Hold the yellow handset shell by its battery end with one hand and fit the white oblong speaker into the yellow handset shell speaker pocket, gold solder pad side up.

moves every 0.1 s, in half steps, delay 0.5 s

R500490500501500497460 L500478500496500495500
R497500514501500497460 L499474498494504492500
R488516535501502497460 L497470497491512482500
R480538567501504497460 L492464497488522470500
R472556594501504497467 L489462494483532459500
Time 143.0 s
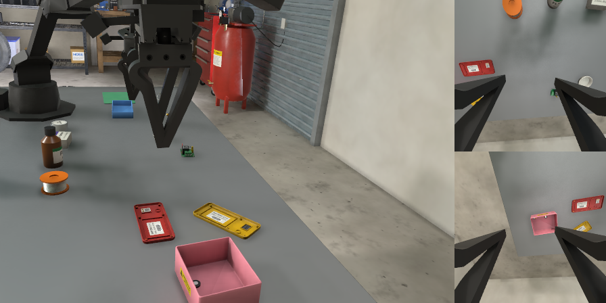C522 R484531335499600499480500598066 L457546427499600501481499598066

R465566610501504497500 L486472493484538455500
R462568617501504497500 L487482495483540453500
R463568621503506497500 L488486496483540453500
R464564623505506496500 L490486496483540453500
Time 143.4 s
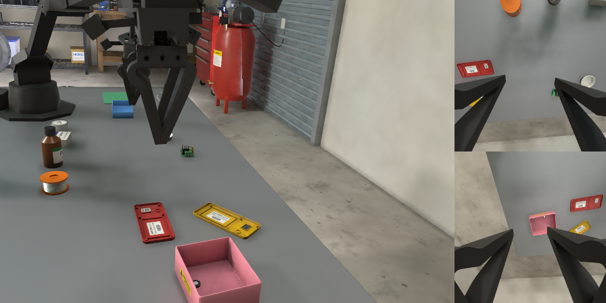C522 R483533339499600500482500598036 L457547427503600500486500599066

R467564624505506496500 L489486494483542453500
R467564626505506496500 L488486492485542452500
R467566626505506496500 L488486492482542451500
R468568623505504496500 L488486492482540451500
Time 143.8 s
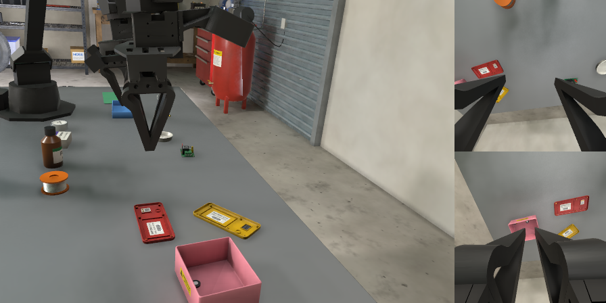C522 R478543355499600500486500599012 L455549426521597492505506600066

R472570611505502496500 L488484492484538455500
R480570593 L488482492485536459500
R487564564 L490478491487532464500
R494558537503498497500 L491476493488526470500
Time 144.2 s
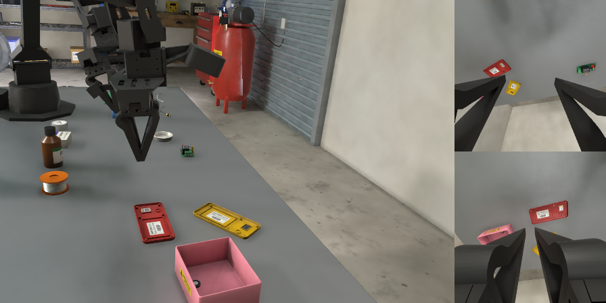C522 R471557376500600500491500600012 L453553425542588478533508594066

R499542518 L493472494491518478500
R501530508503498497500 L493470494491512484500
R502516504501498497500 L496468495493508488500
hold
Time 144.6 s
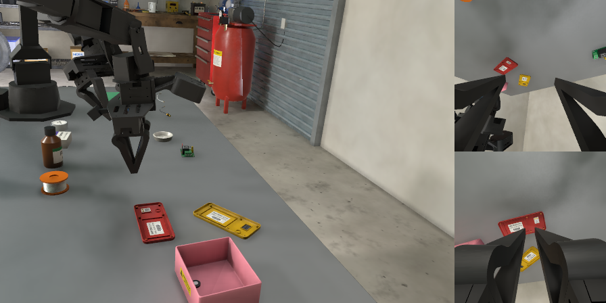C522 R466570390500600500492500600012 L452555424553576463552505585066

hold
hold
hold
hold
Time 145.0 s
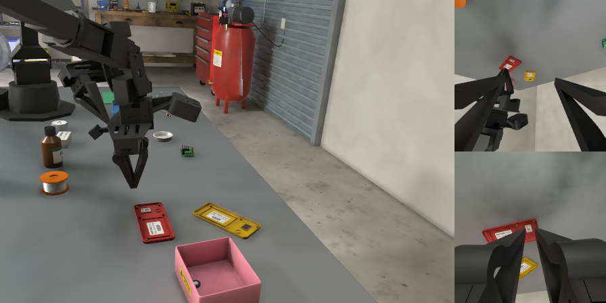C522 R465576392501600500491500600012 L451556424556571458558502581066

hold
R523512503502502510500
R541530505501506519500
R546536501503504518500
R535530496503502512500
R514518503504492505500
R503506512504488500500
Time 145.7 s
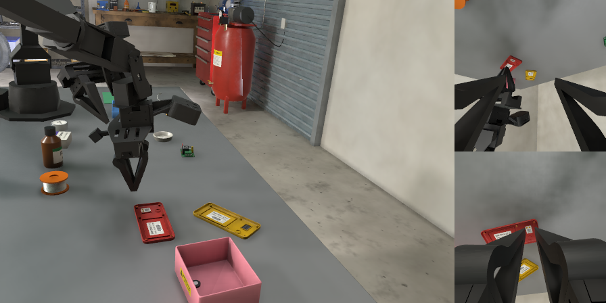C522 R465577392501600500491500600012 L451556424556571457559501580066

R501498513506490498500
R503492512
hold
hold
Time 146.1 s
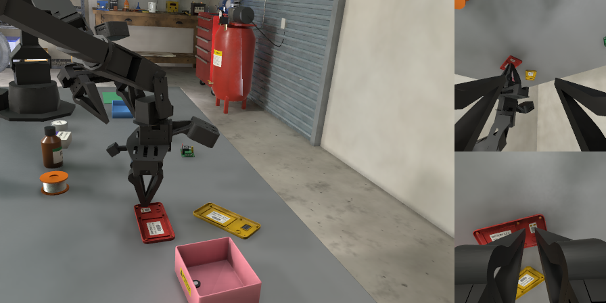C522 R471584391491600499492501600012 L451556424556571457559501580066

hold
hold
hold
R502484514505502496500
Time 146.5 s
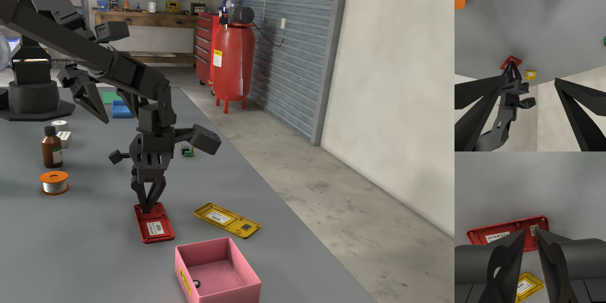C522 R470586391491600499487500599012 L451556424556571457559501580066

R500478522505504496500
R501476523
R502478521505502496500
R501486513503498497500
R500494506503494497500
R500496506503492497500
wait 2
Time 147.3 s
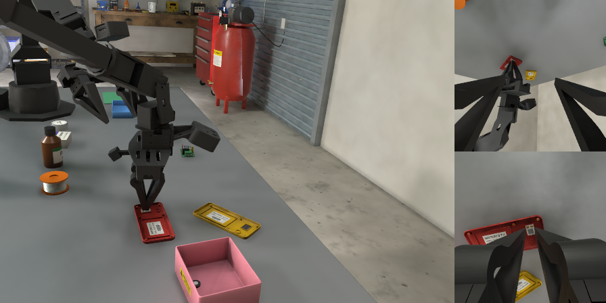C522 R470585393491600500489499599012 L451556424556571457559501580066

hold
hold
hold
hold
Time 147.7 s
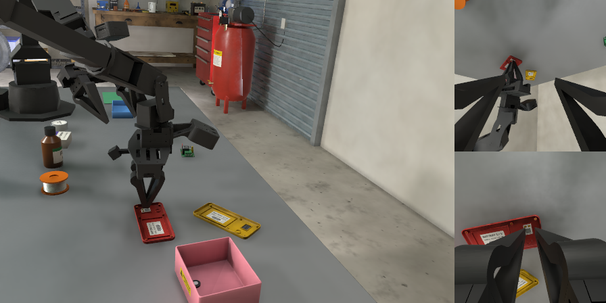C522 R470585393492600500486499599012 L451556424556571457559501580066

R502494499499496498500
R503496497499492498500
R503496497499490498500
R502498499499490498500
R501498497500490500500
R500498500500490500500
R500498500500490500500
R500498500500490500500
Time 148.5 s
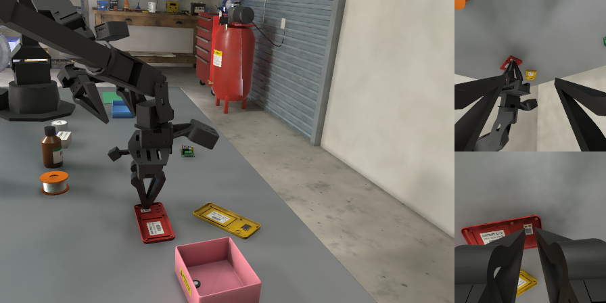C522 R470585393493600500483499599012 L451556424556571457559501580066

R500498500500490500500
R500498500500492500500
hold
R501498502
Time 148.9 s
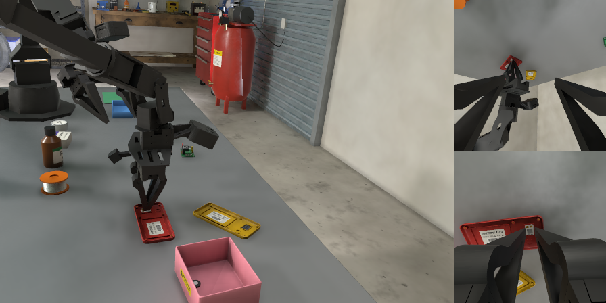C522 R470586393492600499478500597012 L451556424556571457559501580066

hold
R501498502500498500500
hold
hold
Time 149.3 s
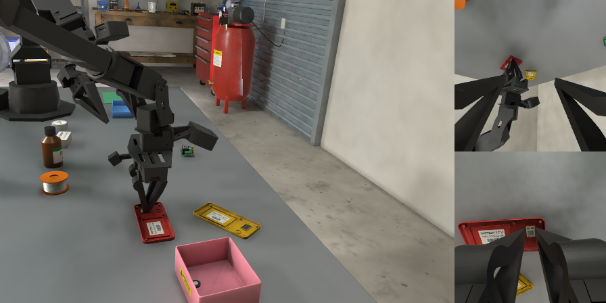C522 R470587393492600498474500596012 L451556424556571457560501580066

R501498502500498500497
hold
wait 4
R505472507506498498495
R509448511508498494495 L504468494
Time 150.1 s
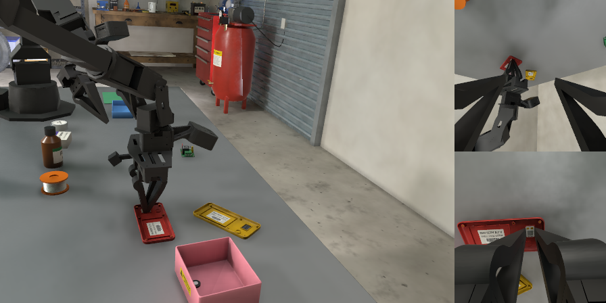C522 R470587393492600498473500596011 L451556424556571457560501580066

R516424508508498494495 L522480485
R530406505510494494500 L543492474494500496500
R566416497515482494500 L572508455
R602438486517468493500 L592522445
R632454480521460493500 L602528438496498495500
R644464476521458493500 L603528434
R644478476521456493500 L602528432496500495500
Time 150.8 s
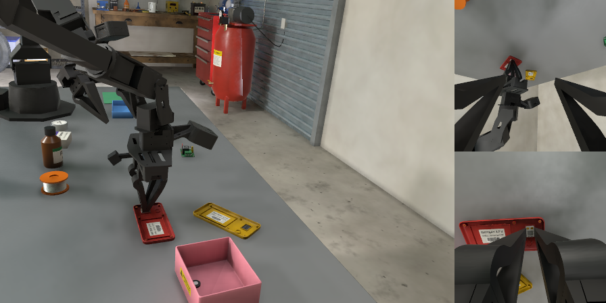C522 R470584393492600498472500596010 L451555423556570457560501580066

R639482480521456493500 L601528430
R629486482518458492500 L602530432
R612490484517464493500 L601528435497498497500
R584500489515474494500 L594524440
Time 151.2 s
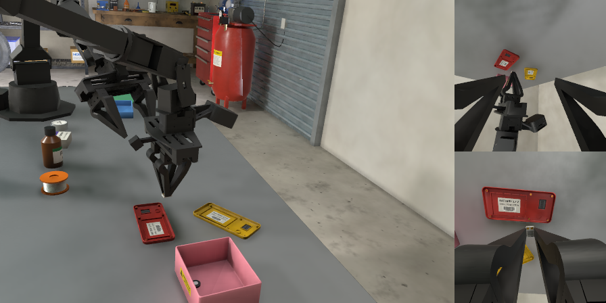C522 R485577390493600504453493588010 L464562415557570457560501580066

R555510497511484495500 L582520447
R529512503 L565514458
R513510505 L548508469
L532498478
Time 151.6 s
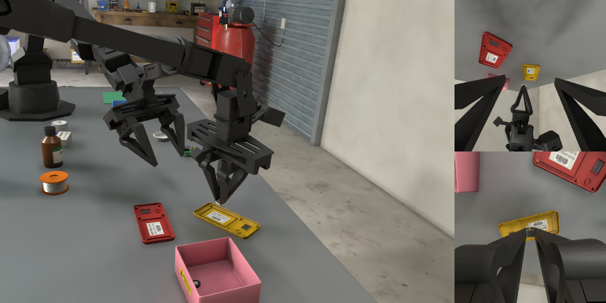C522 R506576386494599512432487572010 L480571405557570457561500580066

R505494507 L522490485
hold
R502492504502500499500
hold
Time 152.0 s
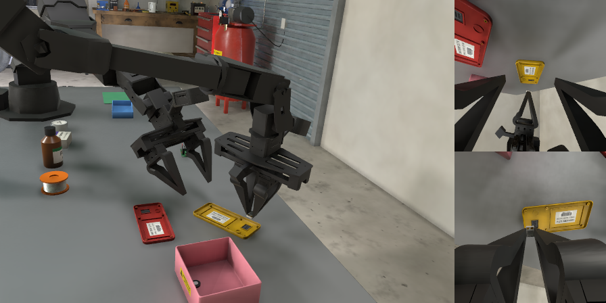C522 R514580384493599515425485565010 L491578397557570458560499580066

hold
hold
hold
hold
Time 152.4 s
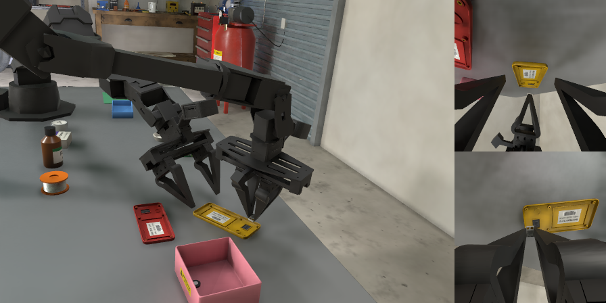C522 R515581384494599516425485565010 L494581396557570458560500580066

R495472515507498495500 L508480488495500493500
R491460525512496493500 L507488484496500491500
R488460529 L507498484
R492460527511496491500 L503500486497502493500
R497472519508496492500 L502496488
R499488509505498496500 L503490492
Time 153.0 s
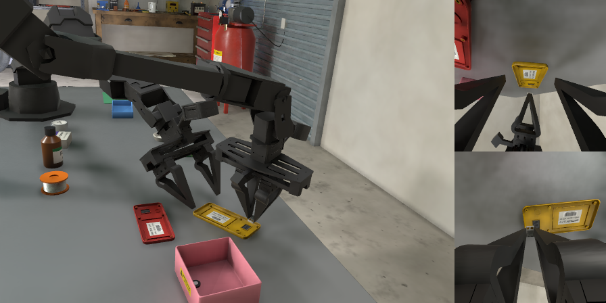C522 R515581384493599516425485565010 L494581396557570458560500580066

R502488506 L502486495497500497500
hold
hold
R504484505
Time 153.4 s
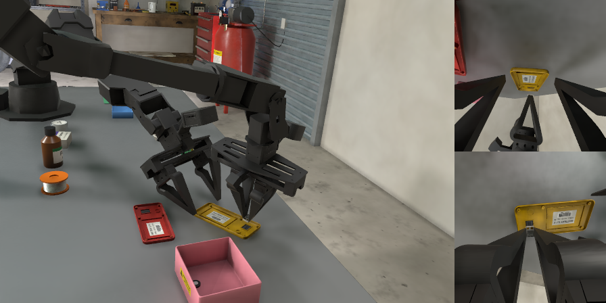C522 R512582387493598518424483563010 L494584395559569458560498580066

hold
hold
R505488502 L502484495499500498480
R505492502
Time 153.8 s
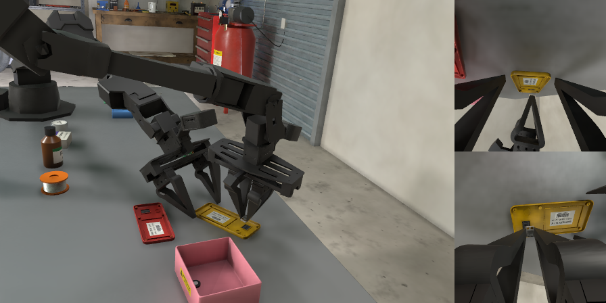C522 R512583387493598518424483562010 L494585395559569458560499580066

R506496500
R508496499504502498500 L501482491497502497500
R508496499 L501482491497502497492
R508496499
R506494500501502497500
hold
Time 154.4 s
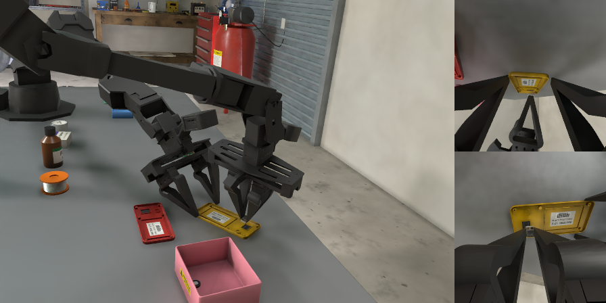C522 R512584387494598519423483562010 L495585395559569458559498580050

hold
hold
hold
hold
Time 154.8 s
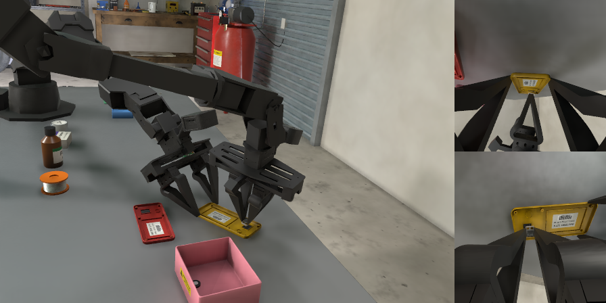C522 R513585387493598519424483563010 L494585395559569458560498580049

hold
R503490507501500497500
R503490512499500498500
R503492512
R502492510
R503492507502498499500
R504492505
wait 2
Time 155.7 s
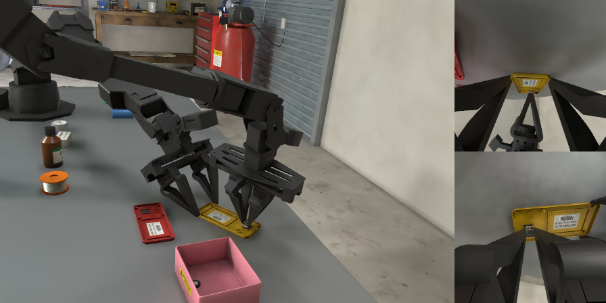C522 R513586387493598518424483563010 L494585395559569458560498580049

hold
hold
hold
R509490501
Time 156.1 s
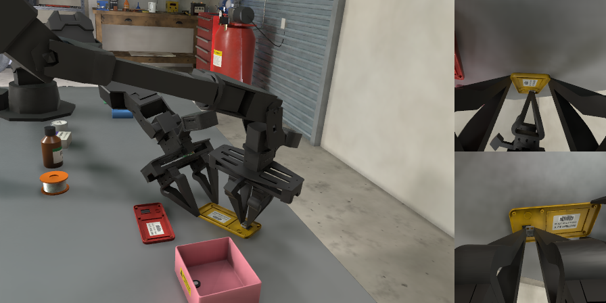C522 R513586387493598517424483563010 L494585395559569458560498580049

R513490495
R515490489
R518490486
R517490484499502498500
R514490488
R510490494495502498500
R511490495490502497500
R512492497488502496500
R512492497487502495500
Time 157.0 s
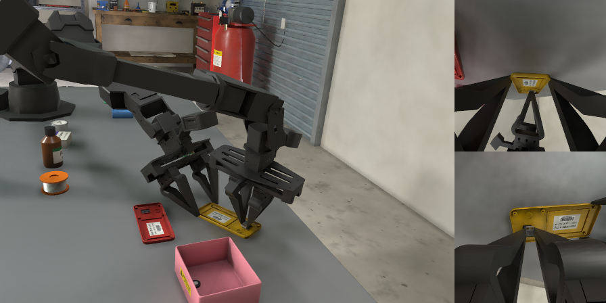C522 R513586387492598517424483562010 L494585395559569458560498580049

R513492499486502493500
R511492500486502493500
hold
L499482492
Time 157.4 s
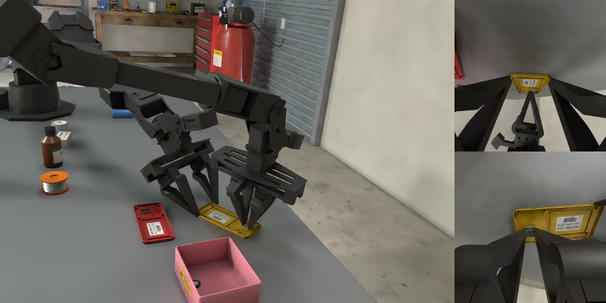C522 R513586386492599514424485563010 L495585395559569458560498580049

R511490500498502496500
hold
hold
R511488500501502497510
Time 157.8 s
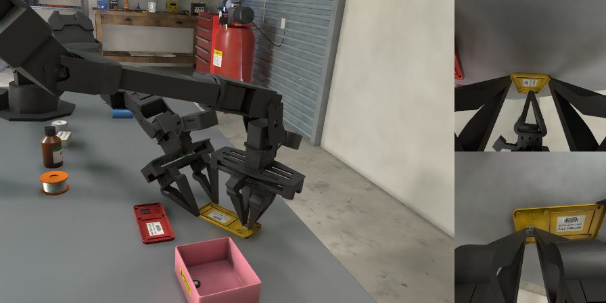C522 R513586386493600507424490564010 L495585395559569458560498580049

hold
hold
hold
hold
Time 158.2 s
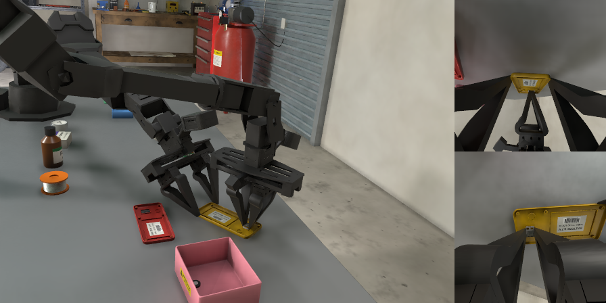C522 R513587386494600504424493565010 L495585395559569458560498580049

hold
R506482504503500497500
R510446504505500496500
R517410504508500492500
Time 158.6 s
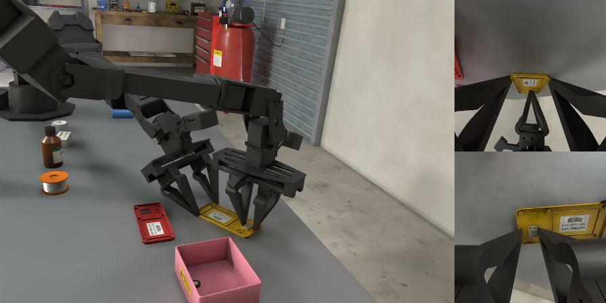C522 R514587386494600504424493565020 L495585395559569458560498580049

R522408502507500495500
R525422498505500496500
R525434498
R517454499
hold
R506478504503498497500
hold
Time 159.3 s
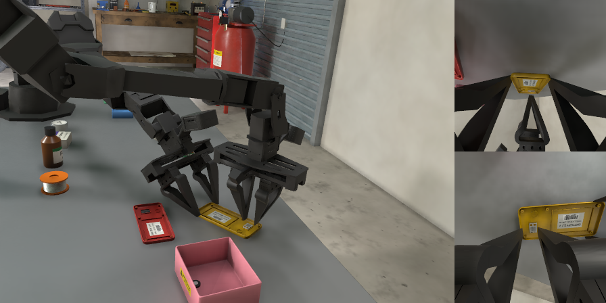C522 R514583386493600503424493565020 L495585395559569458560498580049

hold
hold
R511474500 L499482492497500497517
R519466494
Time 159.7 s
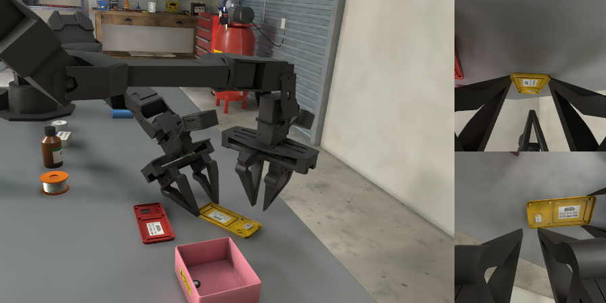C522 R517576385494600504424493565020 L495585395559569458560498580049

R529454486
R537446478 L503474497
R539444473 L499434503494500496500
R535440475506502493500 L492390508491500495500
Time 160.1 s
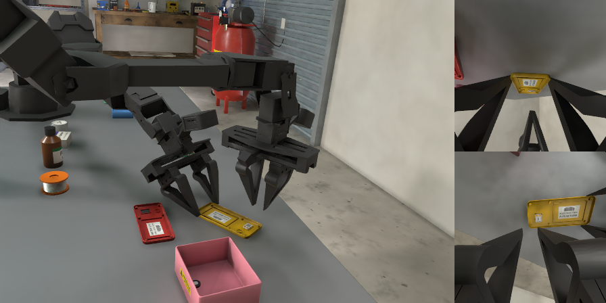C522 R517576385494600504424493564020 L494585395559569458560498580053

R528432480507500491500 L475358517490500496500
R523422488510500487500 L462338522488502492500
R517422495 L459352526
R512432497 L459382521
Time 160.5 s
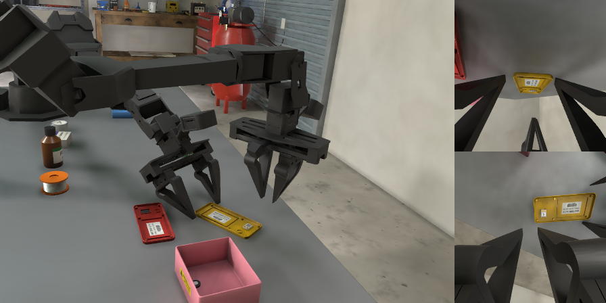C522 R520572383493600504424492564020 L494585394559569458560498580066

L469410515
R507450501507500491500 L480426508
L490434502
hold
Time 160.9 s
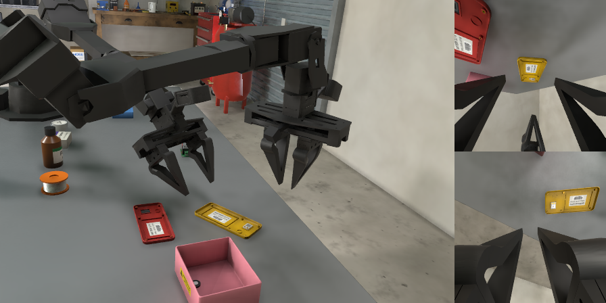C522 R524568380494600505424492564020 L490574398558569457560500580066

hold
hold
hold
hold
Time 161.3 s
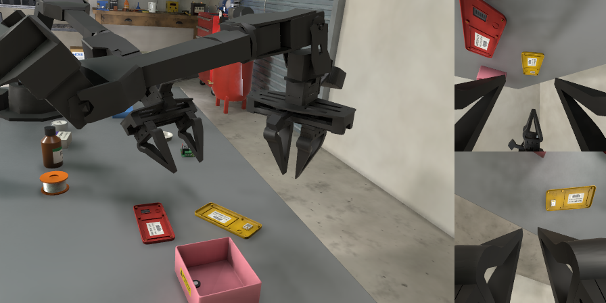C522 R526561380499600508423494564020 L485567402558569457560500580066

hold
hold
hold
hold
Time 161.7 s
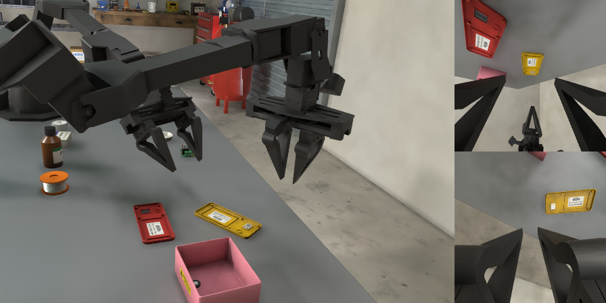C522 R525562380498600507423494564020 L485567402558569457560500580066

hold
hold
hold
hold
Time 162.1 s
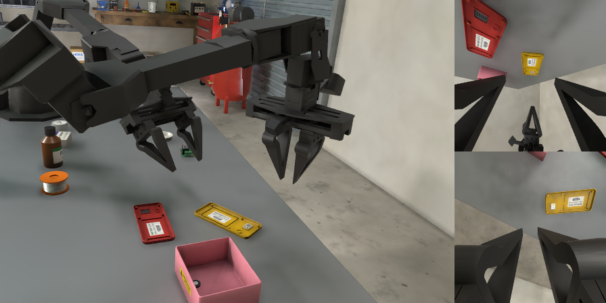C522 R525562380498600507423494564020 L485567402558569457560500580066

hold
hold
hold
hold
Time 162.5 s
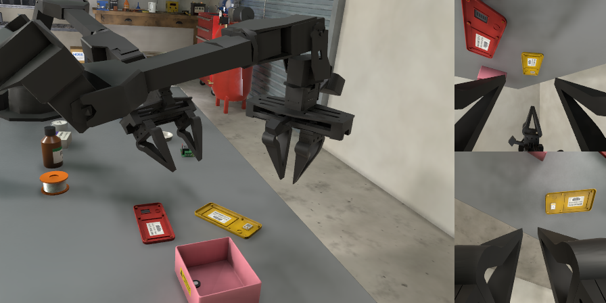C522 R525562380498600507423494564020 L485567402558569457560500580066

done
